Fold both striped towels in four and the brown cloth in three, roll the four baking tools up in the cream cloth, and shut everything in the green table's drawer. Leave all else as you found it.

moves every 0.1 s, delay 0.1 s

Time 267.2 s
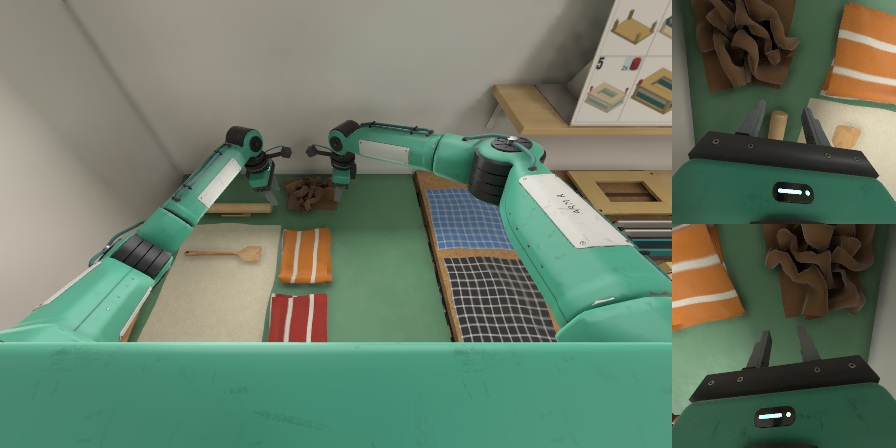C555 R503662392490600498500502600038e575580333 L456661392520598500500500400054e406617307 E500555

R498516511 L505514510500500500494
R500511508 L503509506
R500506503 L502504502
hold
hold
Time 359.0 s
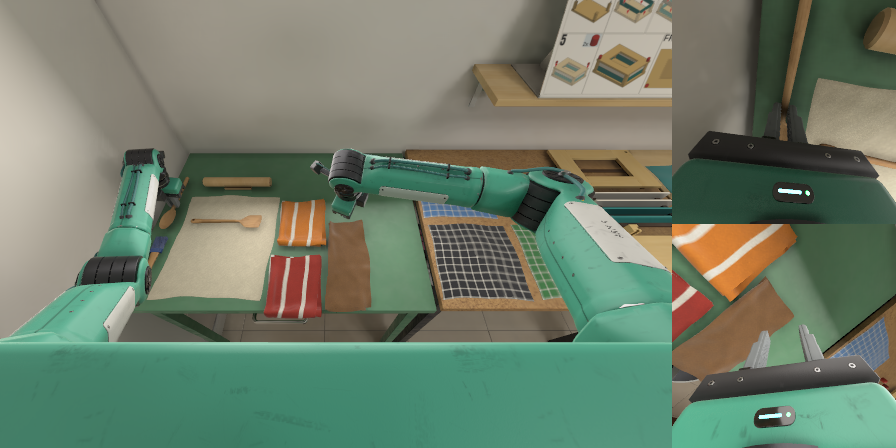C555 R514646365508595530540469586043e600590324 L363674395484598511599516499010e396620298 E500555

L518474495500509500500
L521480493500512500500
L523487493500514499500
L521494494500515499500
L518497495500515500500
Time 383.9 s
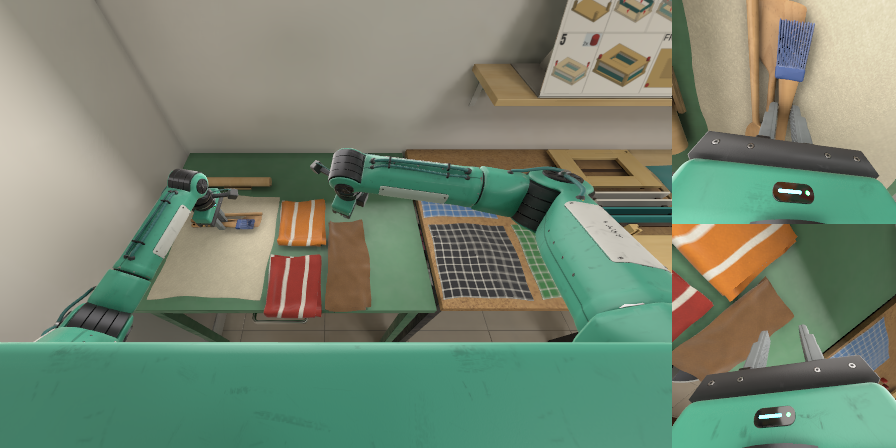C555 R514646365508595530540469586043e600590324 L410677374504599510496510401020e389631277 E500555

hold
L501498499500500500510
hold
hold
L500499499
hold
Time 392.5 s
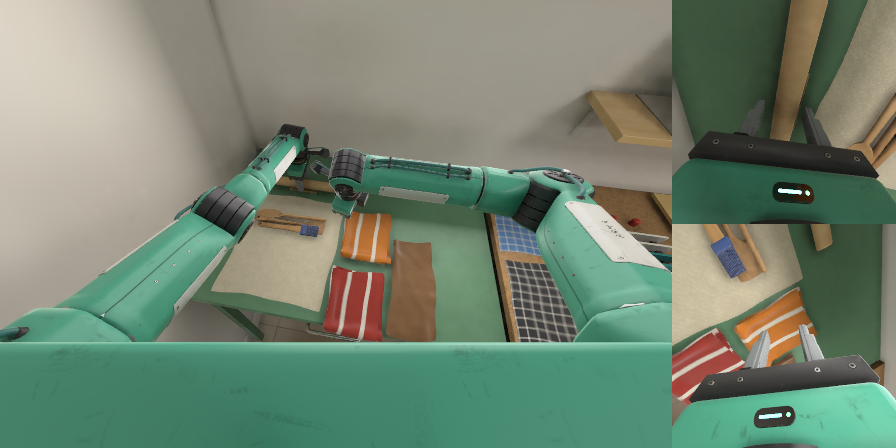C555 R514646365508595530540469586043e599590324 L473676420502599511481511402056e449602324 E500555

L500502497
hold
hold
hold
hold
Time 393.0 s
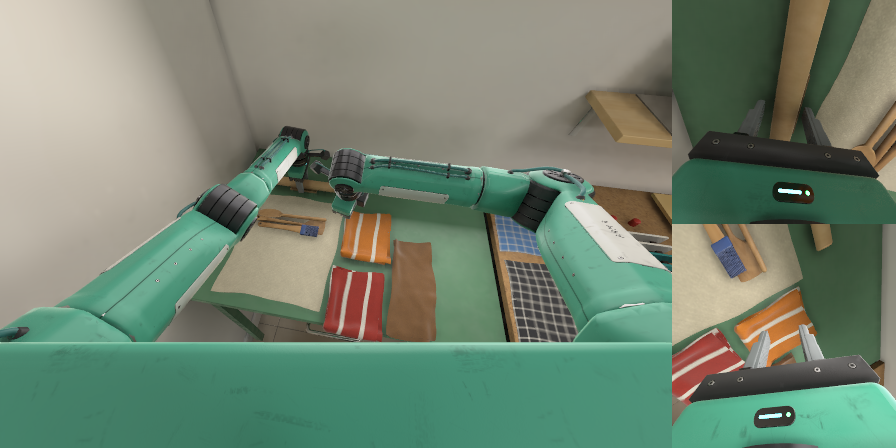C555 R514646365508595530540469586043e599590324 L474677420502599511481511402056e450601325 E500555

L499498497
L498498496
hold
hold
hold
L499498497499500500492
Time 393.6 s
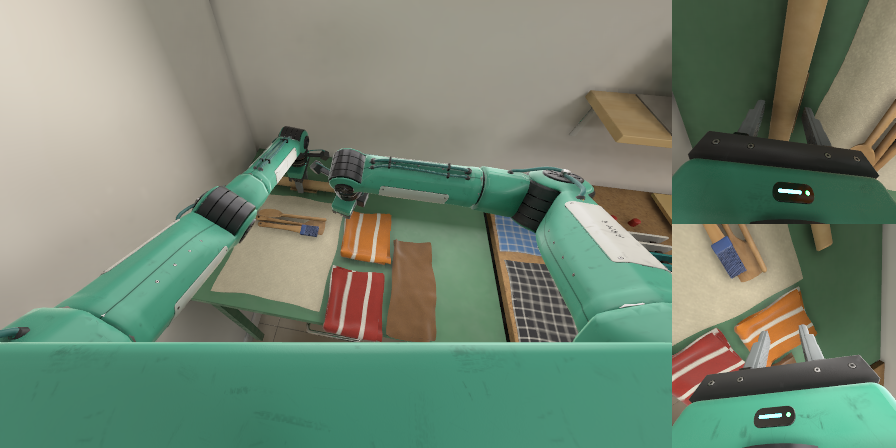C555 R514646365508595530540469586043e599590324 L473677419502599511481511402056e449602324 E500555

hold
L500498497500500500492
L500498497501500500492
L499498497501500500492
L499498497500500500492
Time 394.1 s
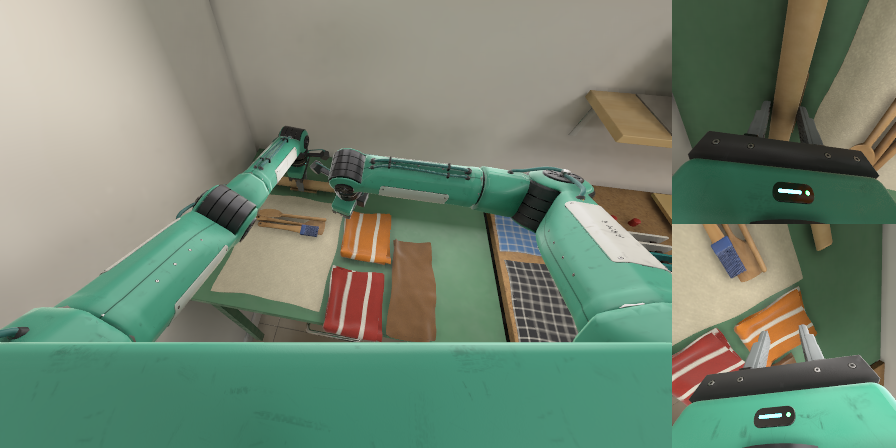C555 R514646365508595530540469586043e599590324 L473677419502599511481511402036e449602324 E500555

L499499497500500500492
L500498498500500500492
hold
L500498498500500500492
hold
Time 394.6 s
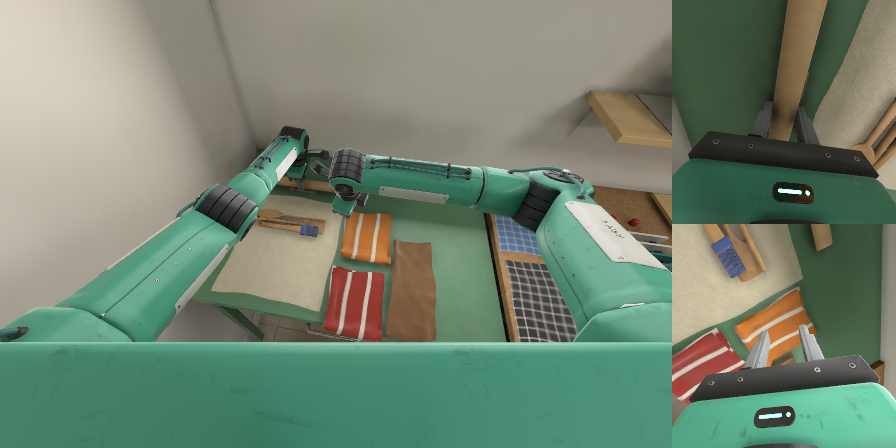C555 R514646365508595530540469586043e599590324 L473677419501599510481510402033e450601325 E500555

hold
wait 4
L500494498501500499500
L500488497502499499500
L499481495503499499500
L498477492504500499500
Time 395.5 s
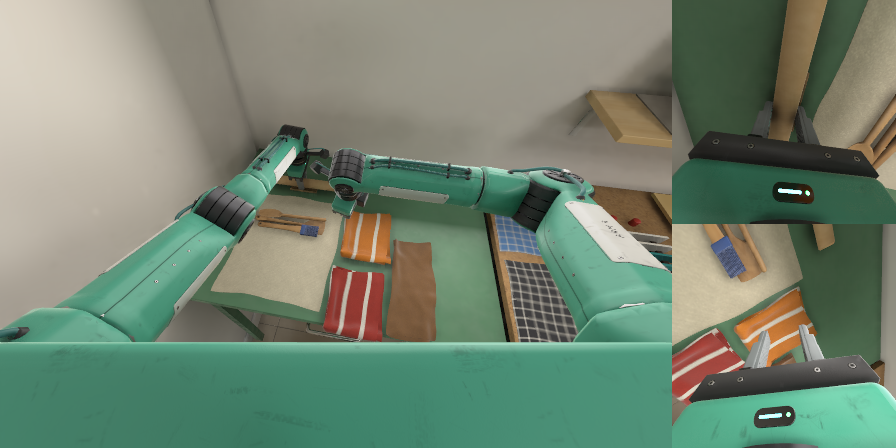C555 R514646365508595530540469586043e599590324 L473675419502599511482511402033e447604323 E500555

L497476485504500499500
L496478477503500499500
L495485471
L494492468501500499500
L494497466
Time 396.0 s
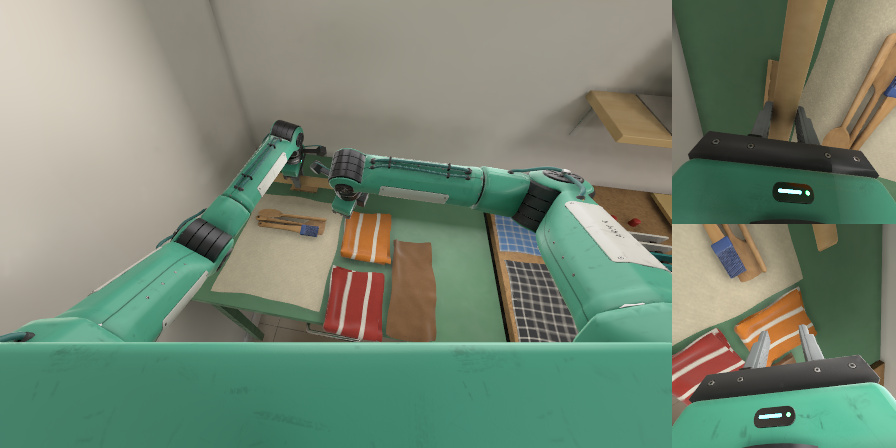C555 R514646365508595530540469586043e599590324 L472665410503598518482518403033e434618314 E500555

L494499465501500500500
L494499465
L494500465
L494500466500500499500
L494500466
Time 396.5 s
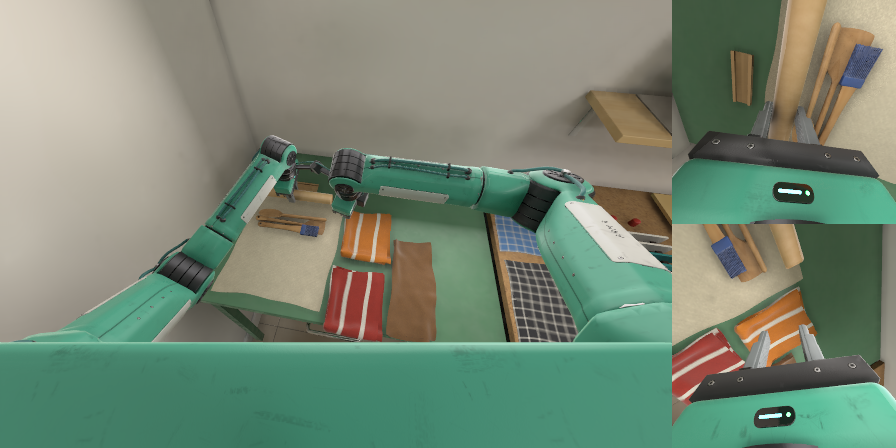C555 R514646365508595530540469586043e599590324 L468664391503598520483520404033e420631299 E500555

L494499466500501500500
L494499466501501500500
L494500466
L494502466
L494507467
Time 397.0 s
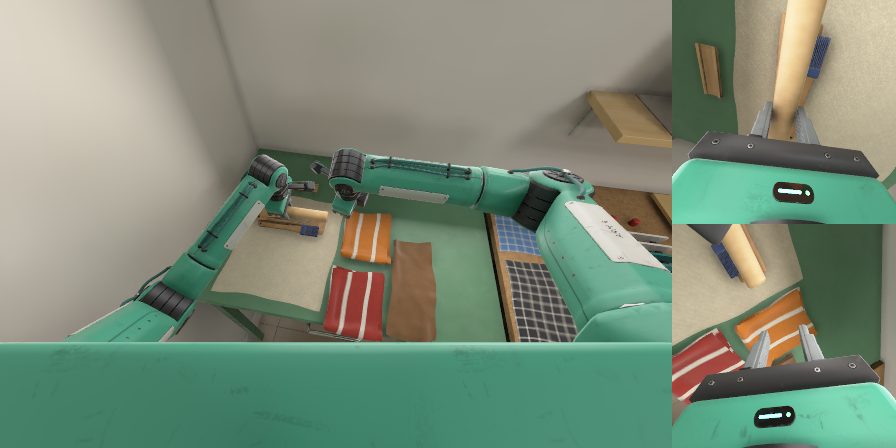C555 R514646365508595530540469586043e599590324 L465664375504598521482522404033e413637288 E500555

L495512470
L497517478
L498519488
L499517495
L500512498
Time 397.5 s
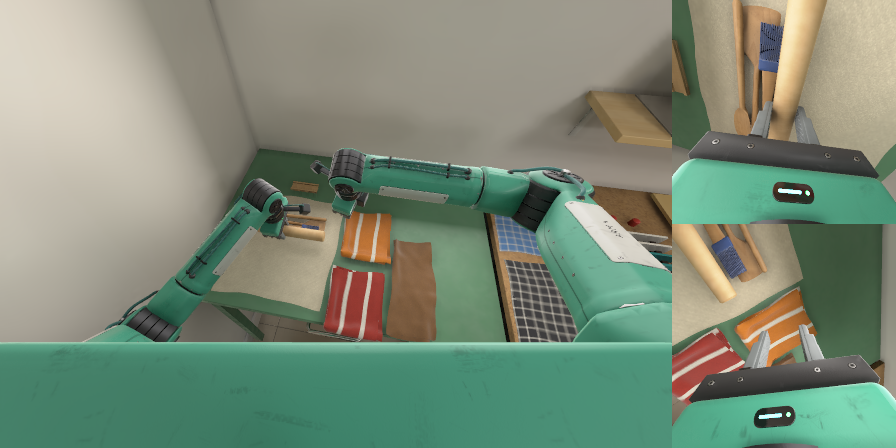C555 R514646365508595530540469586043e599590324 L463672363504598521482521404033e408641277 E500555

L501505499
hold
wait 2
L500499499
L500499500
L500500500
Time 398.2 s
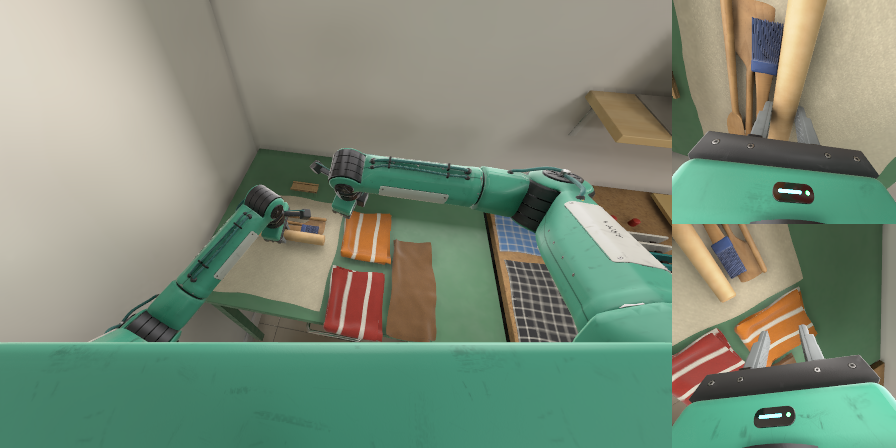C555 R514646365508595530540469586043e599590324 L463675362504598521482521404033e408641276 E500555

L501499500
hold
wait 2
L500499499
L500500499
L500501499
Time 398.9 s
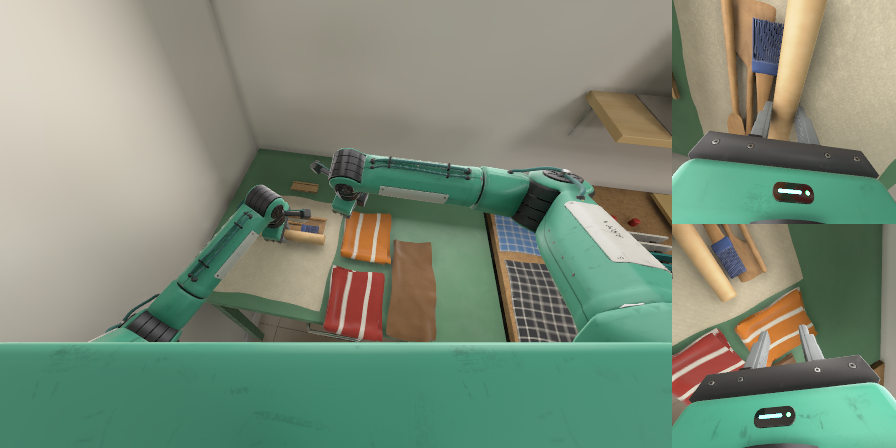C555 R514646365508595530540469586043e599590324 L463676363504598521482521404033e408641276 E500555

L500501499
L500502499
L500502499
L500501499
L500501499
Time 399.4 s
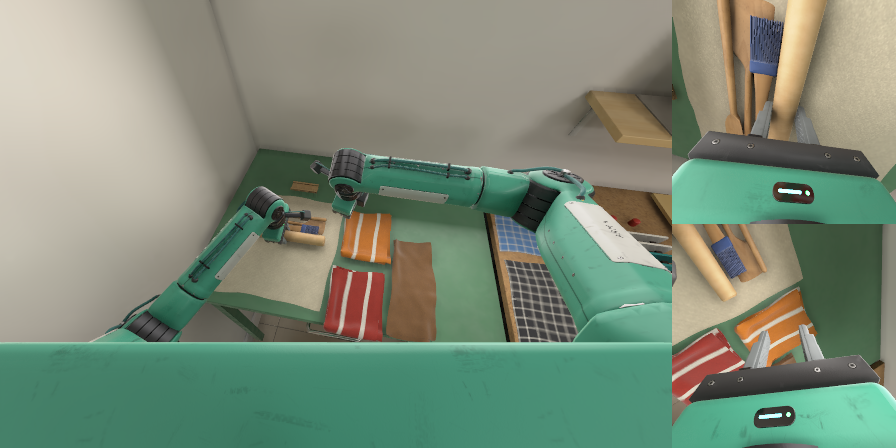C555 R514646365508595530540469586043e599590324 L463677363504598521482521404033e408641276 E500555

hold
hold
L501498499500499500500
hold
hold
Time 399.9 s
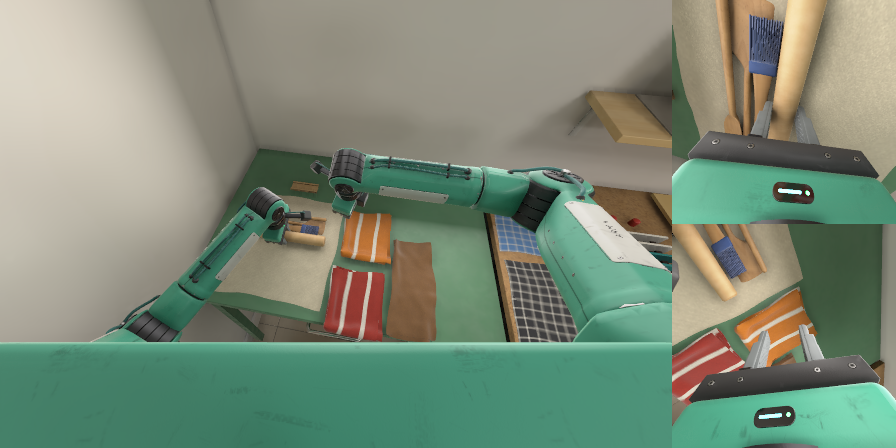C555 R514646365508595530540469586043e599590324 L463678363504598521483521404033e408642276 E500555

L500499499
L500500499
L500501499
L500501499500501501500
hold
L500499499500500500500
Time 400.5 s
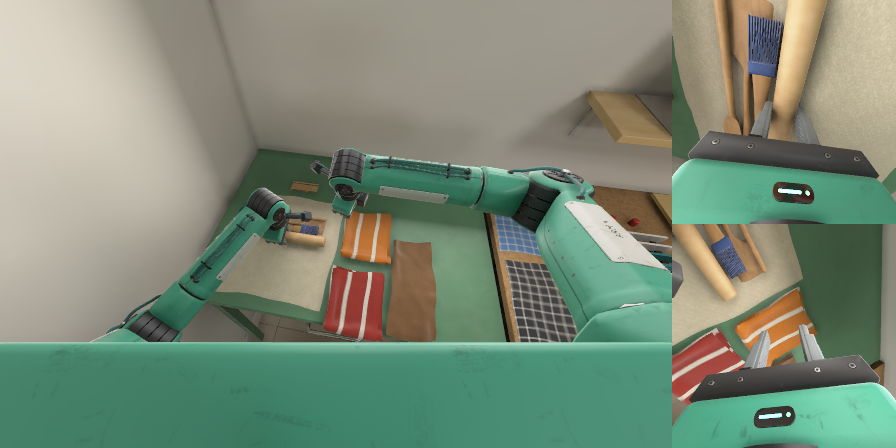C555 R514646365508595530540469586043e599590324 L463678363503598521482521404033e408642276 E500555

hold
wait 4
L500499499500500500513
hold
hold
hold
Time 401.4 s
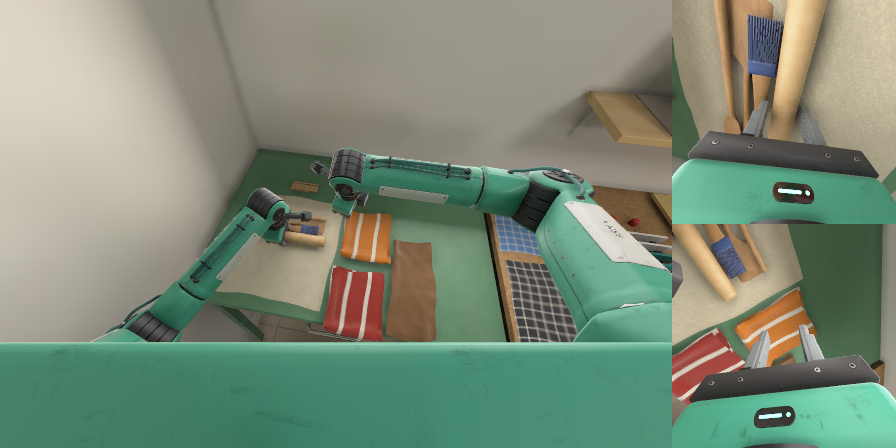C555 R514646365508595530540469586043e599590324 L463678363503598520482521404046e408642276 E500555

L500496499
L500493498
L500489498
L500486498
L500483500
L500481501501500499500
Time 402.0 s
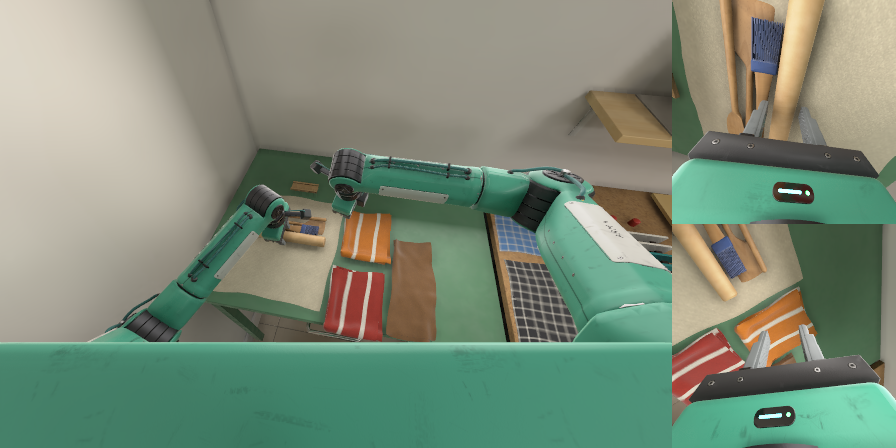C555 R514646365508595530540469586043e599590324 L463674362503598521482521404046e408641276 E500555

L499482504502500499500
L498486506502500500500
L498490506502500500500
L499494505
hold
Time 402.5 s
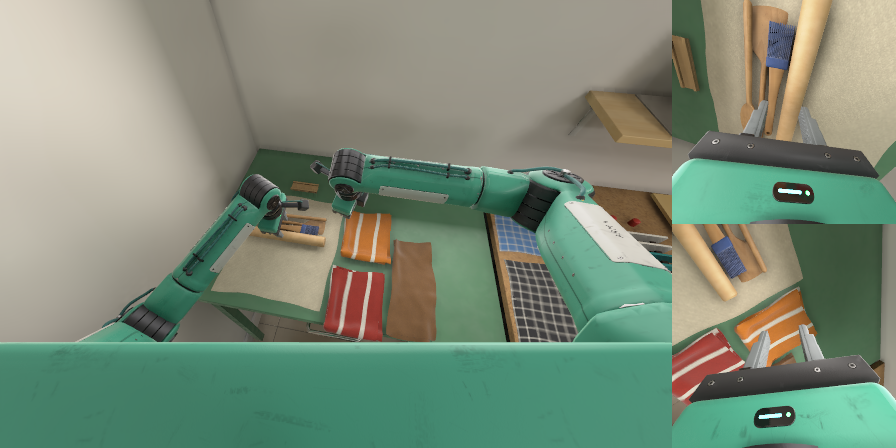C555 R514646365508595530540469586043e599590324 L462667365504597523482524404046e407639279 E500555

L500498500
hold
hold
Le504502500
Le516509494
L501499499e528515489
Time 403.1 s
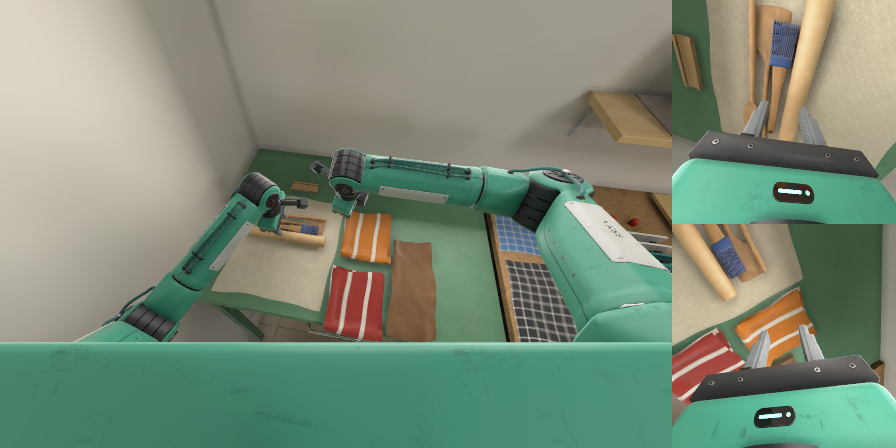C555 R514646365508595530540469586043e599590324 L462666365504597524482524405046e407639279 E500555

Le536517487
L501499499e538516488
Le539514489
Le540511490
Le532507492
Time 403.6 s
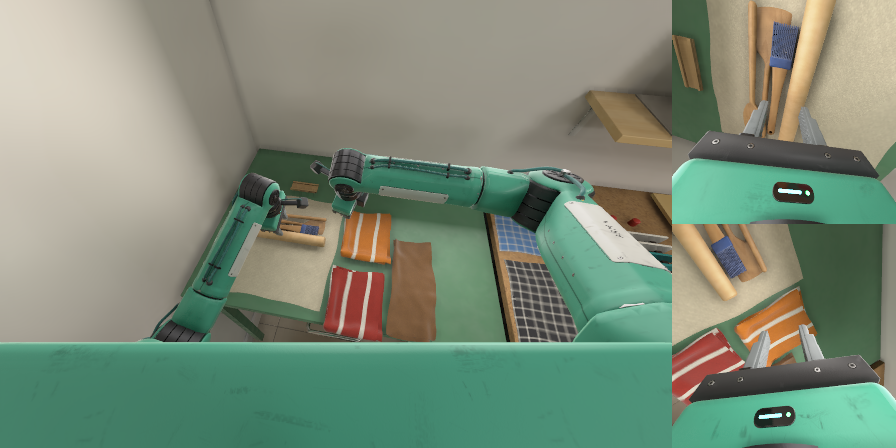C555 R514646365508595530540469586043e599590324 L462666365505597523482524404046e429649271 E500555

hold
hold
hold
R499501501 L496498504500500500497
R498502504499499500500 L493497508
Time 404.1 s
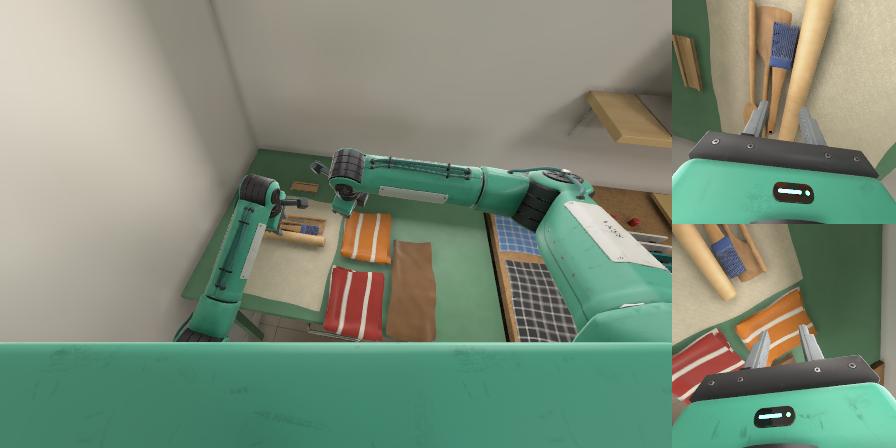C555 R514646365508595530540469586043e599590324 L462666365504597523482524404046e432649270 E500555

R497505508498498500500 L489497513499500501500
R495507511497497500500 L485498517
R494510514497496501500 L481497522498500502500
R493513516496496501500 L479497526
R492516518496496501500 L479497529498501502500e496486527
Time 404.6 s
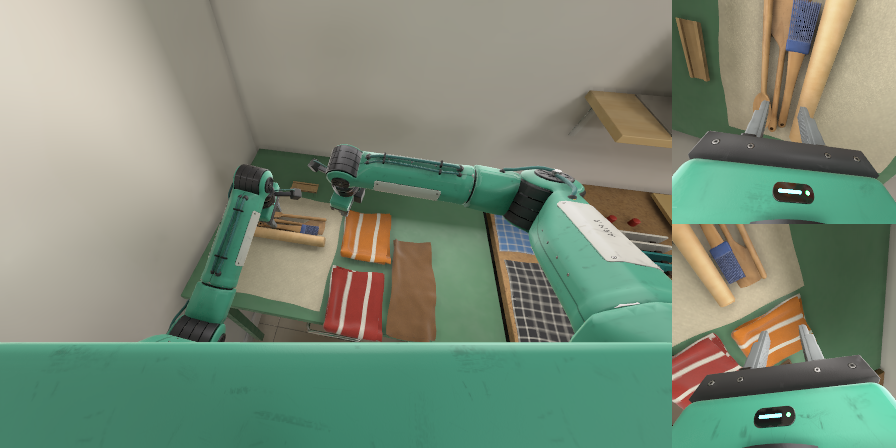C555 R512651371506596526536473590043e595591325 L454665375502598521482521404043e429645281 E500555

R491517518496496501500 L480499528498500502500
R491519519496495501500 L481499528497500502500
R490521519495494501500 L481500529496500502500
R489523519493494502500 L483505529495500501500
R490524519493494503500 L485510528495500501500
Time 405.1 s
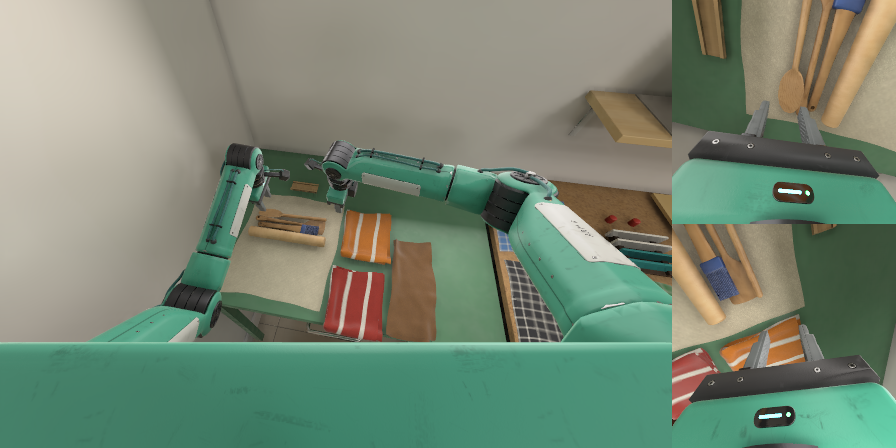C555 R506661382503598517527483595043e584595327 L444666391499599515481514403043e427635295 E500555

R491522517494494503500 L488511524495500501500
R493518513495495502500 L491510519496500501500
R494513509496496501500 L494508513497499501500
R496510506497497501500 L496506509
L499502504500500501500
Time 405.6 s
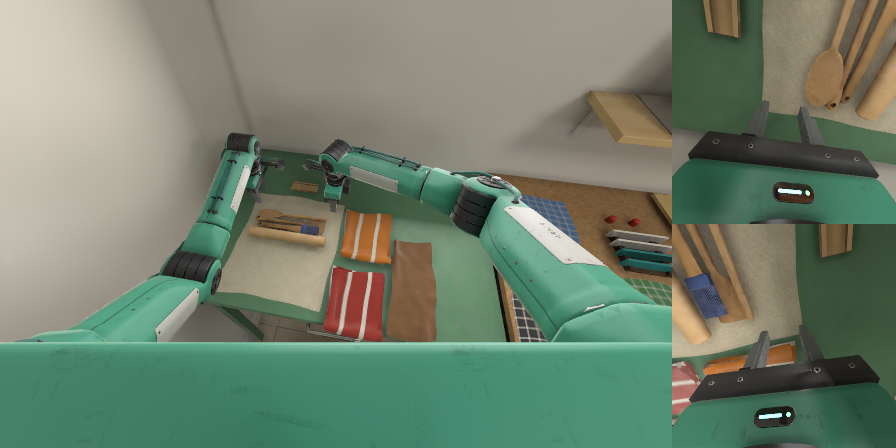C555 R502671389498600507519494598043e574597326 L439671401498600506481506402043e428627305 E500555

hold
R501499499
L500499498500500500500
hold
R500501499 L500501499
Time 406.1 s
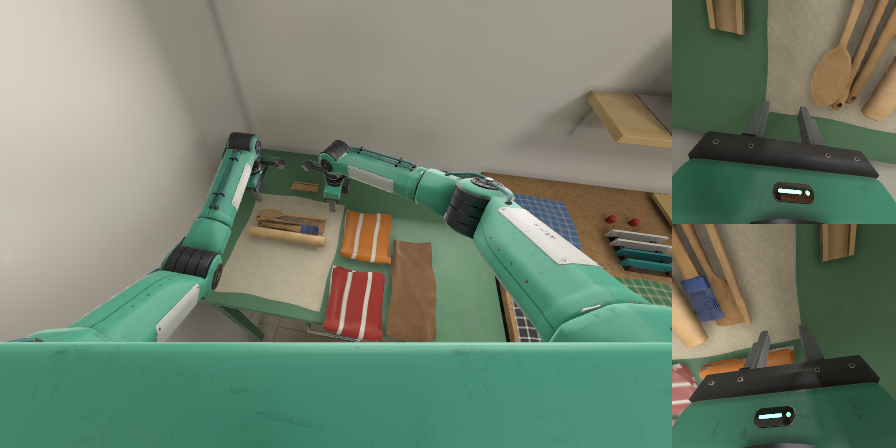C555 R502673390498600505518495598043e572598326 L438672402498600506481505402043e428626306 E500555

R500504499499500500500 L500504499499500499500
R501507498498500499500 L501507499498500499500
R501509498498500499500 L501509500497500499500
R501510498498500499500 L501510500497500499500
R501510498498500499500 L500509499498499499500
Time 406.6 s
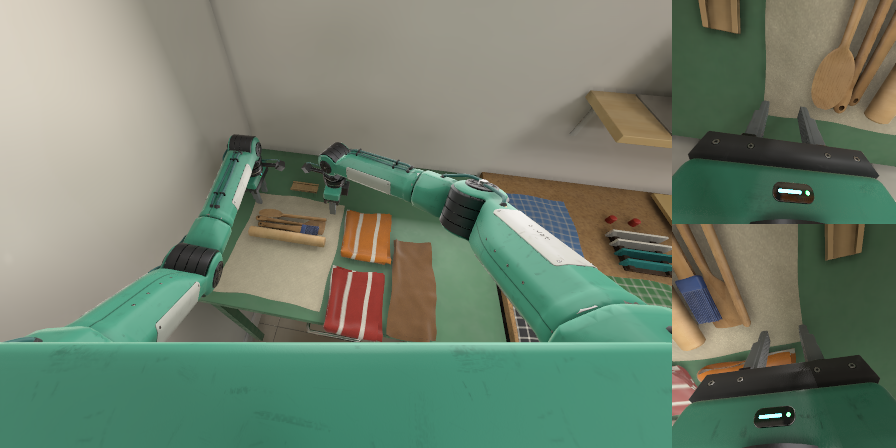C555 R502676390499600503518497598043e570599326 L438676403499600503481503402043e429625307 E500555

R501508497 L500508499
R500505497499500500500 L500505499499500499500
R501502498 L501502499
hold
hold
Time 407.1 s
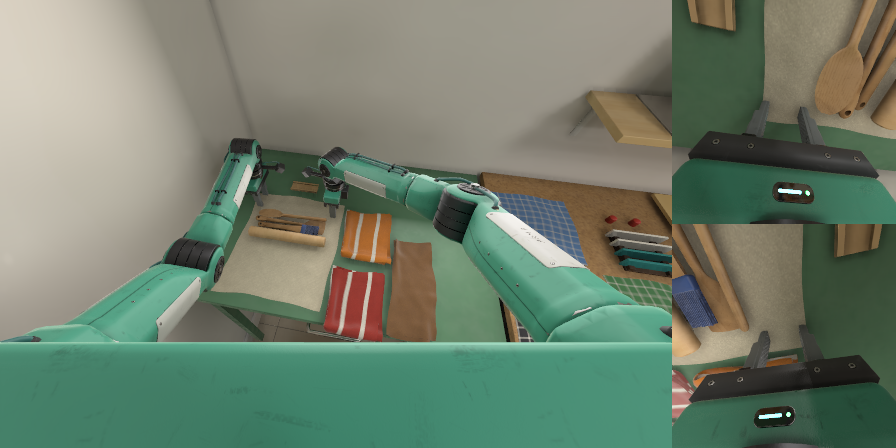C555 R502680389499600500518500598043e567601325 L438680403501600500482500402043e430623309 E500555

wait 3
L501498499
hold
hold
R500499499
R500501499 L501500498
R501502499 L501501498
R501502499 L500502499
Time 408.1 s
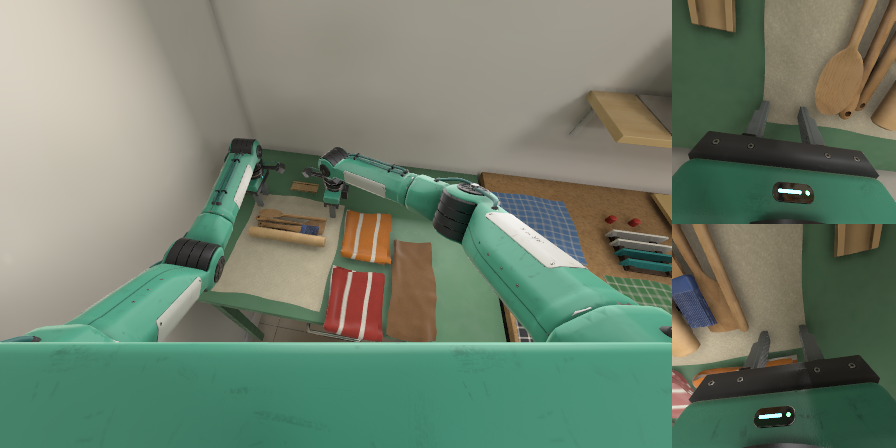C555 R502681389499600500518500598043e566601325 L438680403501600500482500402043e430624309 E500555

R501502499 L500502499
L500503499
hold
hold
R501503499
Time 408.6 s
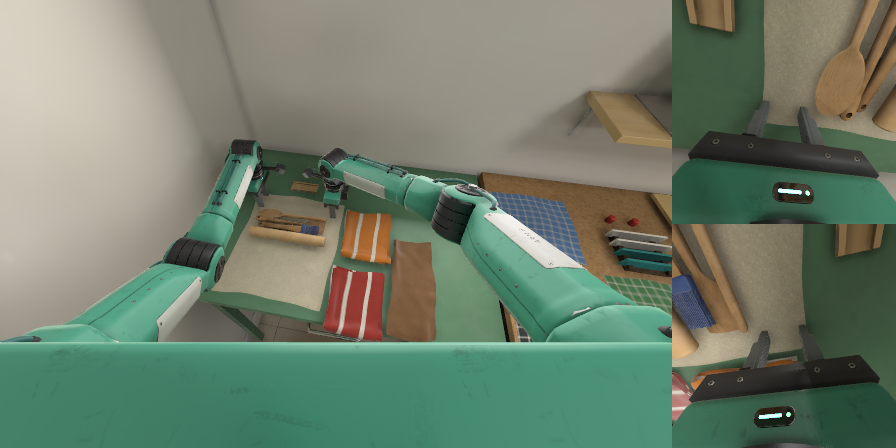C555 R502681390499600501518499598043e566601326 L438680404501600501482501402043e430623310 E500555

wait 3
R501502498500500499497 L500502498499500500497
L500502497
R501502497
R501502497500500500497 L500502496499500501497
R500502497
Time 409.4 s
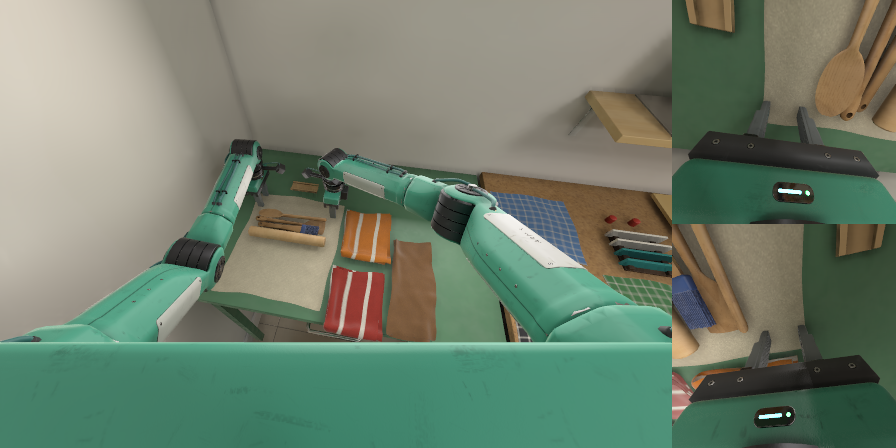C555 R502681390500600501518499598040e566601325 L438680403501600501482501402040e430623309 E500555

R500502497500500500497 L500502495499500500497
R500502496
R501502496500500500497 L499503496500500500497
R501502496 L499503496
R501502496499500500497 L499503495499500500497
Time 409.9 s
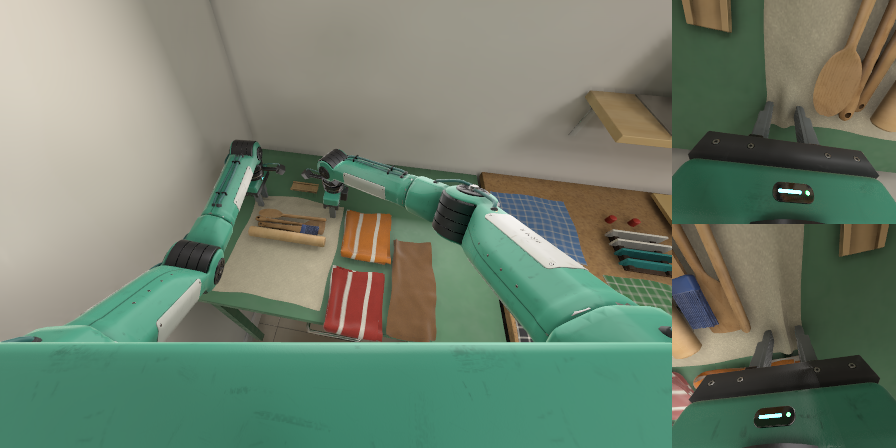C555 R502681389500600501518499598032e567601325 L438680402500600501481501402032e430624308 E500555

hold
R500502497500500500497 L500503496499500500497
R500502496 L500503495
R500502496500500500497 L499503495499500500497
hold
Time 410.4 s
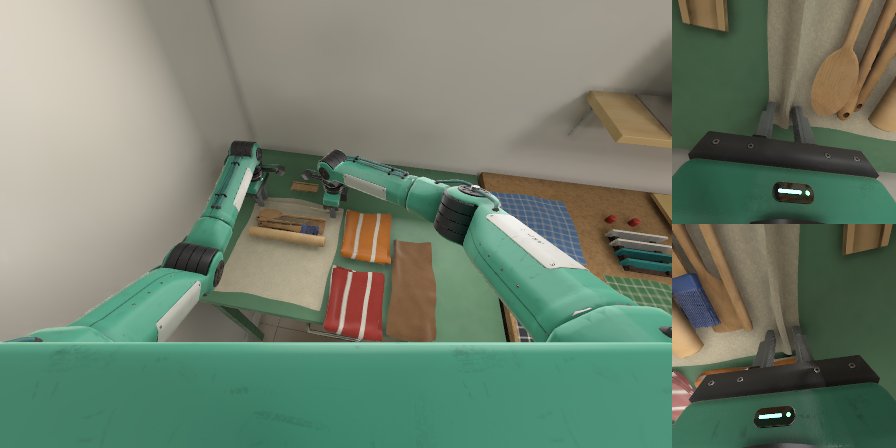C555 R501681388500600501518499598023e568602325 L438680401500600501481501402023e429625307 E500555

R500503497499500500497 L499503496499500500497
R500503496 L499503495
R500502496500500500497 L499503495499499500497
R500502496
R500502496500500500497 L499502496499500501497
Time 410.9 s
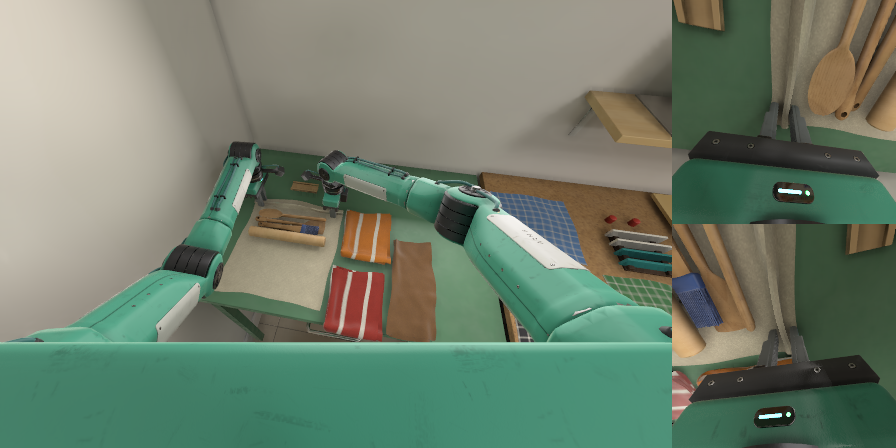C555 R501681387500600501518499598017e568602325 L438680401501600501482501402018e429626307 E500555

R500502496 L499503495
R500502496499500500497 L499503495499500500497
hold
R500503496500500500497 L499503496499500500497
L499503495
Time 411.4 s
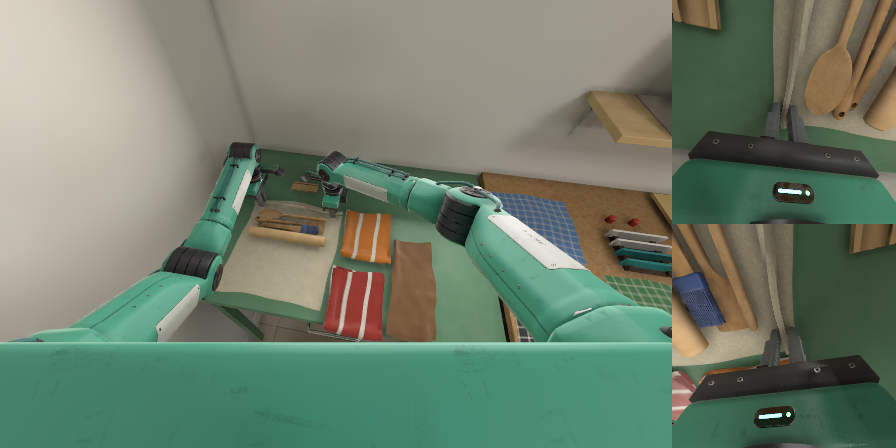C555 R501681386500600501519499598012e568602325 L438680400500600500481500402012e429627306 E500555

R500502496499500500497 L499503495500500500497
R500502496 L499503496
R500502496 L499503496
hold
hold
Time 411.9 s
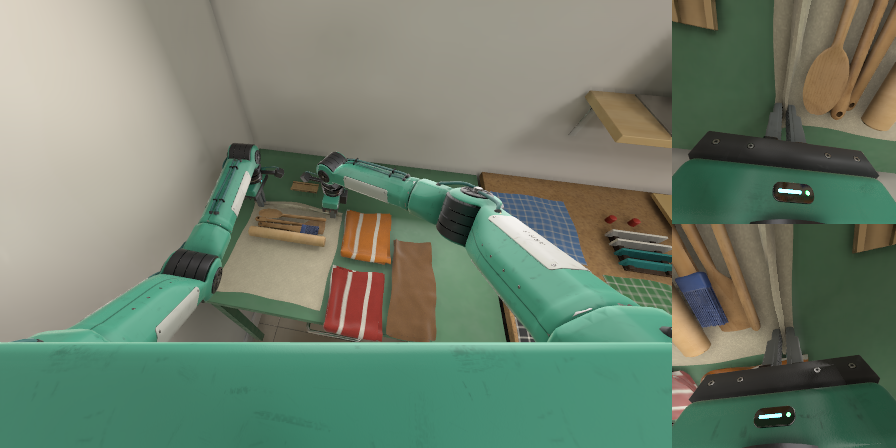C555 R501681385500600501519499598007e569602325 L438680399501600501481501402007e428628305 E500555

hold
R501500497500500500497 L499501497499499500497
R501497497501500500504 L499498496500499500500
R501493497502500499500 L498494496501500500500
R500489497503500499500 L498490496502500500504
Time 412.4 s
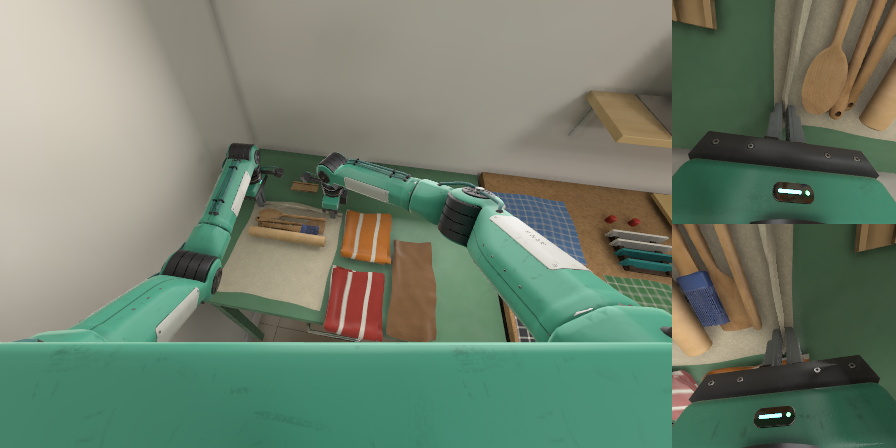C555 R501680384500600502519498598007e571602324 L437680398501600501482501402006e427629303 E500555

R499486495504500499500 L498487495503499500500
R500485494504500499500 L499485494505499500500
R500485493505500499500 L499485493506500499500
R499485492506500499500 L499485492506500499500
R499487491507500499500 L499486491506500499500
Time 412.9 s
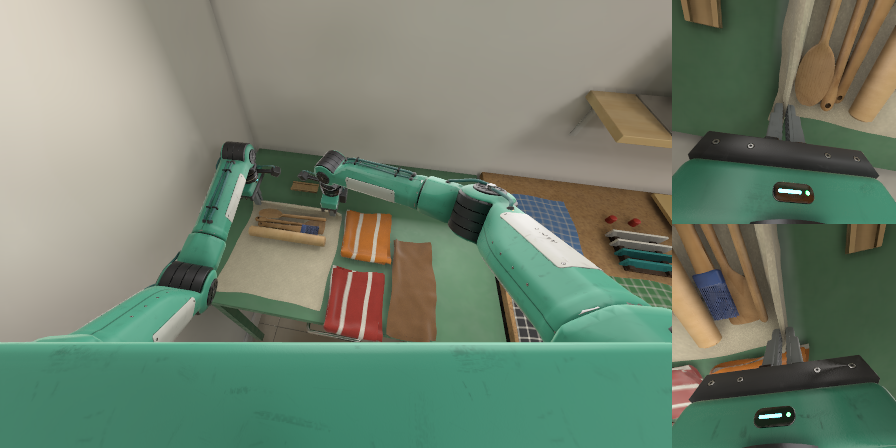C555 R500673382502600510518490598007e576600325 L436673395501600509482509402006e424633297 E500555

R499488490507500499500 L499487490507500499500
R498489488507500498500 L499489489507500498500
R499489488507500498500 L499490488507500498500
R499490488506500499500 L498491488507500499500
R498491487506500499500 L498491487507500499500
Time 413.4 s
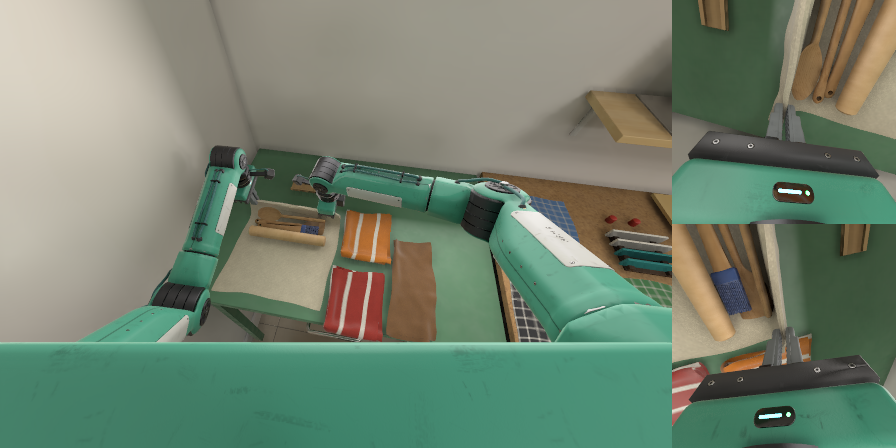C555 R500668377504598521518478596007e580599325 L436668391504598520483521404006e421638290 E500555

R498492486507500499500 L498492487507500499500
R498493486507500498500e503497501 L498493486507500499500
R498494486507500498500 L498494485507500499500
R498495486507500499500 L498495485507500499500
R498497485507500499500 L498497486507500498500e499509479
